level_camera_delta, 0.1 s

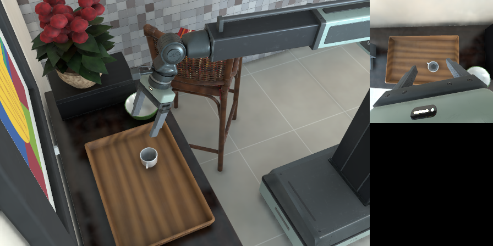R -121 884 721, -33 91 -24, -60 -1 80, 90. Camera 2020, 0 78 63, 100 0 0

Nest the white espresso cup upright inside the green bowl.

R501527500499500501500
